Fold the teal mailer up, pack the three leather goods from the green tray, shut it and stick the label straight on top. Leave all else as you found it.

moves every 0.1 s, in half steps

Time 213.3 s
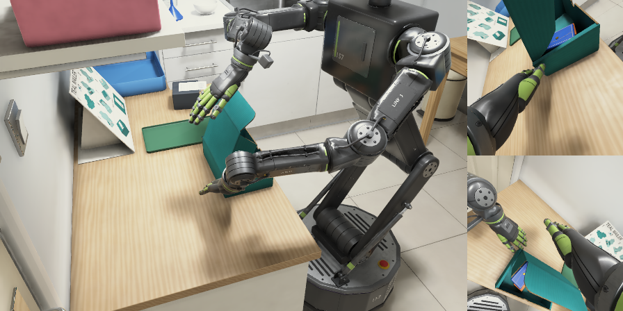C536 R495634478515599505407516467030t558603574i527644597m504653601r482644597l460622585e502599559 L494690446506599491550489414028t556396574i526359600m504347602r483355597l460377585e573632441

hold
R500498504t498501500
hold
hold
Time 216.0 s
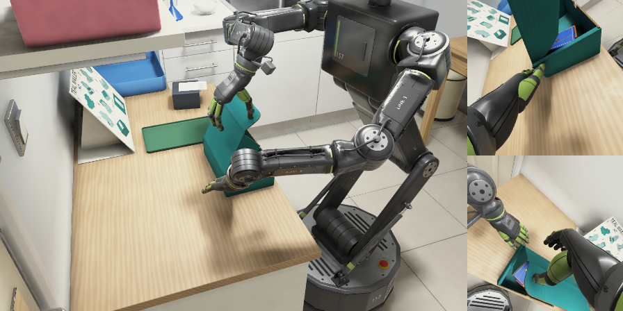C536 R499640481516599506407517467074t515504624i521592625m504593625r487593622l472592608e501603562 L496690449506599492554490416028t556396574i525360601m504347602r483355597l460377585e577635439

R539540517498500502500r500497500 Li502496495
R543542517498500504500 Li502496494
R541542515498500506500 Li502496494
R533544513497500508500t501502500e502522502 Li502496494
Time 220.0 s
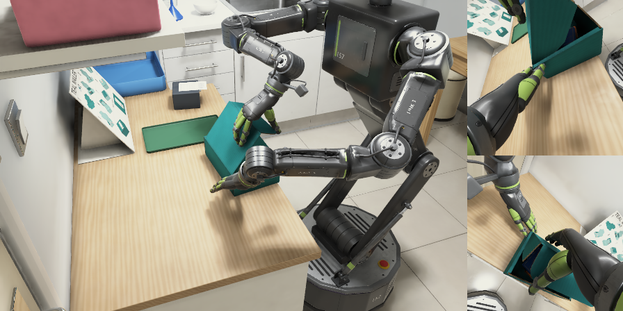C536 R516660490505600502408505461096t515483621i521606624m504607625r487607622l472604602e499607567 L502690451506599492560490420029t556396574i526357597m504347602r483355597l460377585e585637435

R486532497497500510500t500509503
R484528497t500508503 Li502500500
R484522495
R488512499
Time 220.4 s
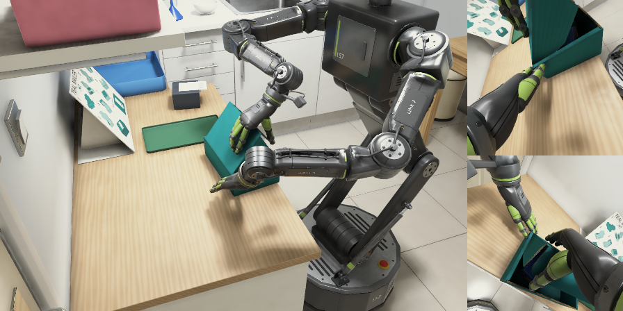C536 R513666489499600500408499460096t515489623i521606624m504607625r487607622l472604602e500610567 L502690451506600492560490420030t556396574i526356597m504347602r483355597l460377585e585637435

hold
hold
Rt499503501
Rt499504501i500495501m500494500r500494500l500496502
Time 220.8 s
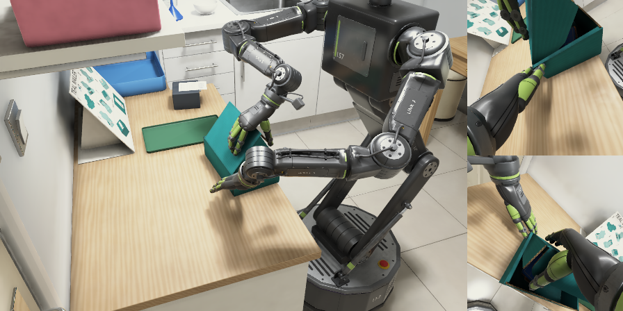C536 R512667489499600500408499461096t515490624i521605624m504606625r487607622l472604602e500611567 L502690451506599492560490420030t556396574i526356597m504347602r483355597l460377585e585637435

Rt500502501i500488501m500488500r500488500l500492505
Rt500501500i500486500m500488500r500489500
R500498502500500498500t500506502i500499501m500501501r500497500l500497502 Li502500501
Rt500512503i500502501 Li501500500
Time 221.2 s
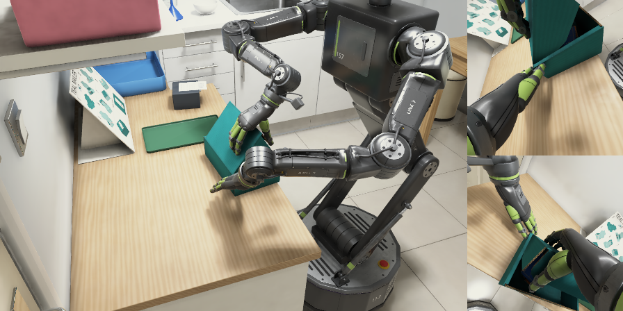C536 R511667489499600500408499461096t515489623i521599626m504600626r487597622l472597606e500611567 L502690451506599492560490420030t556396574i528356597m504347602r483355597l460377585e585637435

Rt500515503i500499501m500501500r500499500l500499501 Li499500500
Rt500511502i499496500m500497499r500499500
R500498500t500506501i499494501m500496500r500498500
hold
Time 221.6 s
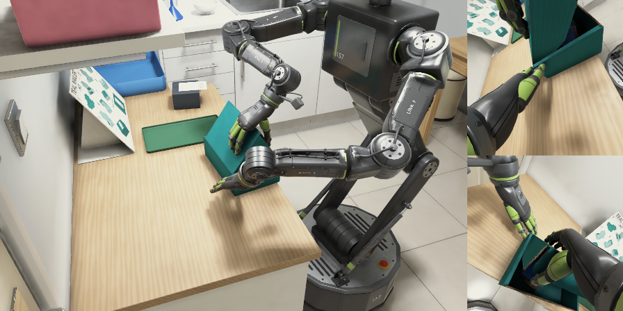C536 R511667489499600500408499461088t515496625i521599626m504600625r487597621l472595607e500611567 L502690451506599492559490420030t556396574i527356597m504347602r483355597l460377585e585637435

R504498502t500505501i500494501r500497500l500499500
R506496504498500502500m500497500
R508496505
R506496504500500502500t501506501r500497501
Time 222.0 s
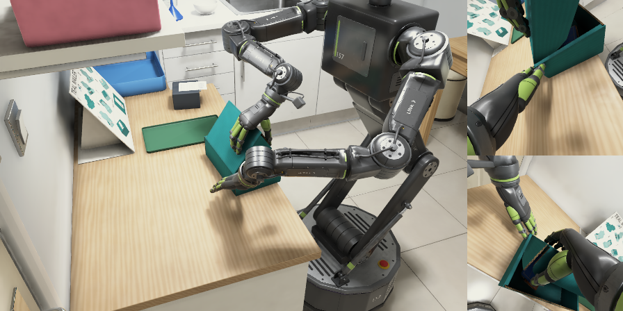C536 R512667489498600499408498461086t515497625i521597626m504599625r487596621l472594607e500611567 L502690451506599492559490420030t556396574i527356597m504347602r483355597l460377585e585637435

R506496504500500504500t501507501i500495501m500497500r500496501
R506496504498500504500t501508501i500494501
Rt500509501i500493501m500496500r500497500
Rt500509501i500492501
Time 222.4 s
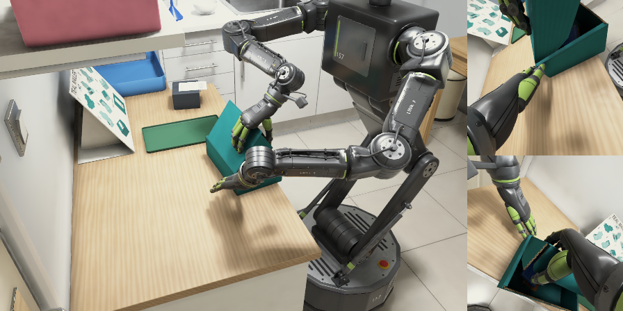C536 R512666489496600498408495460080t515501626i521595626m504596625r487594622l472594607e500610567 L502690451506599492559490420030t556396574i527356597m504347602r483355597l460377585e585637435

Rt500510501i500492501m500496501r501497500l500499501
Rt500510500i500491500m500496500r501496500
Rt500510500m500496500r500495500
Rt500510500i499490501m500495500r500495500l501498501
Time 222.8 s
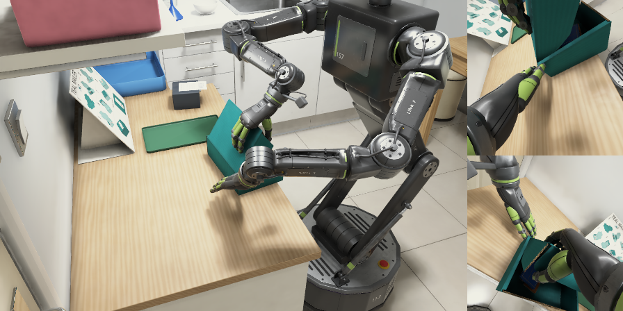C536 R512666489496600498408495461071t515507626i521592626m504593625r488592622l472594608e500610567 L502690451506599492559490420030t556396574i527356597m504347602r483355597l460377585e585637435

Rt501512499i499489500m500494500r500494500l501497501
Rt501513499i499488500m500493500r500494500
Rt501513499i500487500m500493500r500494500l500497501 Lt499500500
Rt501514498i500488499m500493500r500497500l500494501
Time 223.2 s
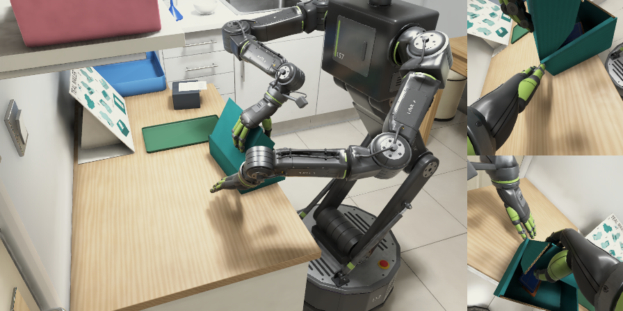C536 R512666489495600498408495461057t516515625i521586626m504587625r487586622l473590609e500610567 L502690451506599492559490420030t556396574i527356597m504347602r483355597l460377585e585637435

Rt500510498m500494500l500492500
Rt500505499i500492499r500498500
Rt500499500i500496500m500499500 Lt500499500
Ri500498500 Lt498499500
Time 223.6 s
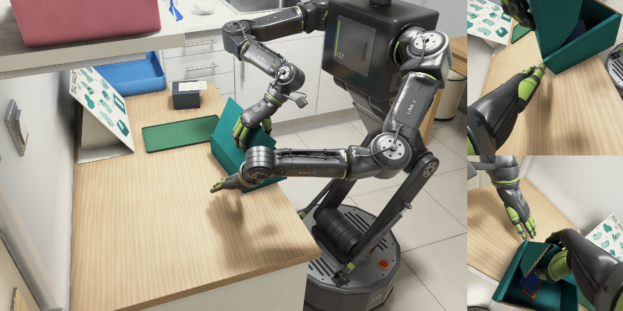C536 R512666489495600498408495461051t515518624i521582625m504584625r488584622l473582609e500610567 L502690451506600492559490420030t556396574i527356597m504347602r483355597l460377585e585637435

R498500500t500501500i500499500r500501500 L496498500t499499500
R494500498i500501500m500501500r500502500l500501500 L490496497
R490498497t501500500i500503500m500503500r500504500l500504500
R488498497t500498500i500505500m500505500r500506500l500505501 L498498500t501501500
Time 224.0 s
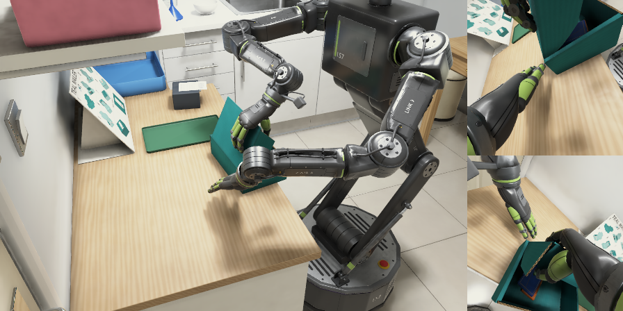C536 R511666488496600498408496460055t515516624i521584625m504586625r488586622l473584609e500610567 L501690450506600492559490420029t555396574i527356597m504347602r483355597l460377585e584637435

R488496497t500482500i500515500m500516500r500514500l500513497
R490496497t500473498i500524497m500521499r500516500l500517493 L502498502t501500500
R492496497t501474496m500515499r500511500l500511495
R490496497t500478493i500506499m500505500r500507500 Lt499500500
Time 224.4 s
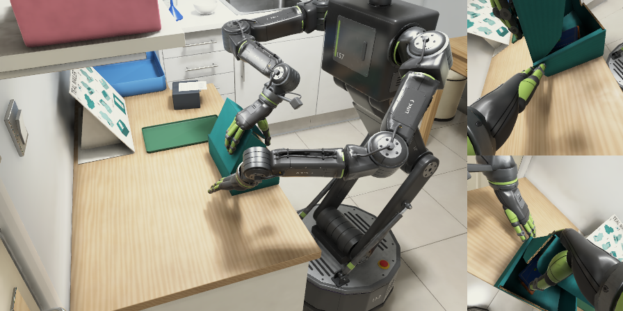C536 R509666487496600498408496461096t516486622i521609623m504607625r487604622l473600604e500610567 L501690450506599492559490420030t556396574i527356597m504347602r483355597l460377585e584637435

R490496497t500488495i500498501l499505497
R490496497t500496498
R490496497t501504501
R490496497t502508503
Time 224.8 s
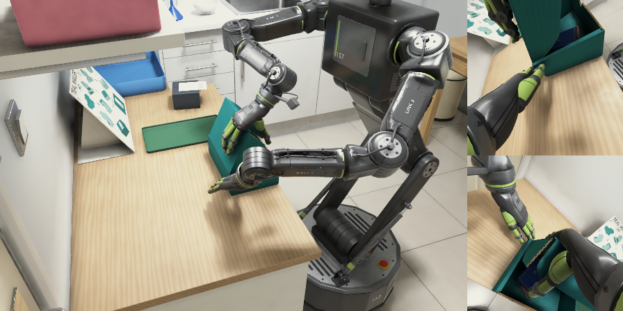C536 R506665486496600498408496461096t517479619i521606624m504606625r487607622l472601604e500610567 L501690450506599492559490420030t555396574i527356597m504347602r483355597l460377585e584637435

Rt499509504
Rt500509504
Rt498509503
Rt501508502
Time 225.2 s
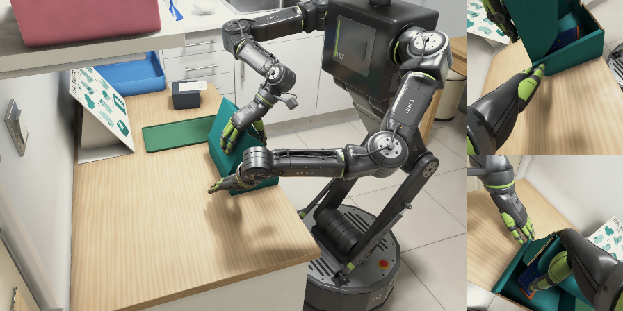C536 R506665486496600498408496461096t515489623i521606624m504606625r487607622l472601604e500610567 L501690450506599492560490420030t555396574i526356597m504347602r483355597l460377585e584637435

Rt503506501
Rt503504501
Rt502501500
Rt501500500 Li501501500
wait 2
Li501501501
hold
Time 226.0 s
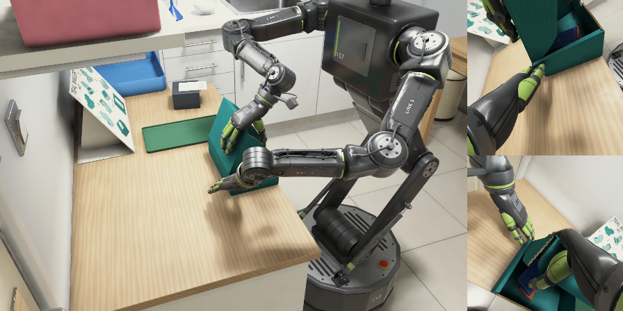C536 R506665486496600498408496461096t518491623i521606624m504606625r487607622l472602604e500610567 L501690450506599492560490420029t555396574i526358598m504347602r483355597l460377585e584637435

R506494504500502502500 Li502501501
R515482507498506506500t500502500e503488488
R525468510497508508500e503480484
R529460512497508508500
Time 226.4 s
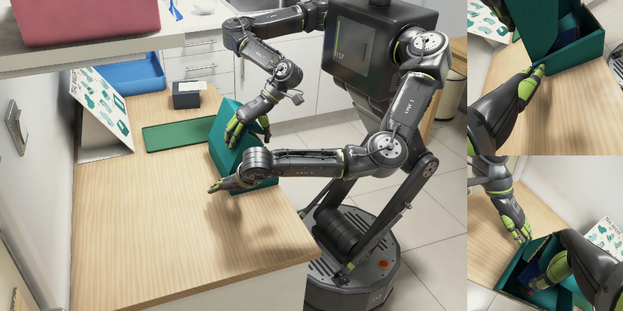C536 R509661487492600497407491465096t518493623i521606624m504606625r487607622l472602604e500607565 L501690450506599492560490420029t555396574i527359598m504347602r483355597l460377585e584637435

R531458513t499500500 Li501499500
R529456512500502500500t498497501
R521454510502502494500t498496501 Li500499499
R511450507505500486500t498496500 Li500498498
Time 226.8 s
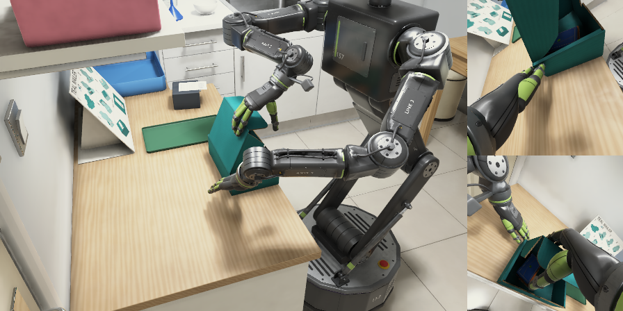C536 R514652489492600497406492467096t516490624i521606624m504606625r487607622l472602604e500604564 L501690450506599492560490420029t555396574i527358598m504347602r483355597l460377585e584637435

R500450502508500479500
R482456495510500473500
R471468490510500471500e498484506 Li500501500e496500504
R465486487506500478500e500494500 Li500499499
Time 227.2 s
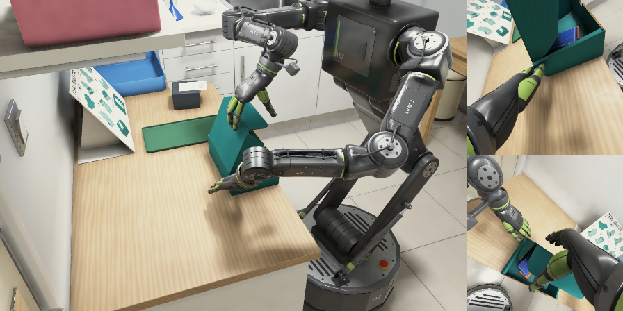C536 R511643487513599505407514467096t515487623i521606624m504606625r487607622l472602604e500599565 L501690450506599492559490420030t555396574i527356596m504347602r483355597l460377585e584637436

R471498488503500488500 Li500501500
R486502495
R498498502
hold
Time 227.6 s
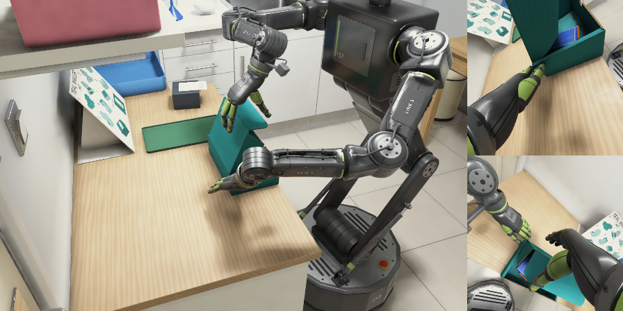C536 R508643486516598506407518467096t515487623i521606624m504606625r487607622l472602603e500600564 L501690450506599492559490420029t555396574i527357597m504347602r483355597l460377585e584637436

hold
R490490499t500512502i500486502m500491500r500490500l500491504 L504496506500506500500i500499500
R482486497t500515502i500484502m500488500r500488500l500490505 L505496512500512500500
R496502500t500513501i500487500m500488500r500489500l500495502
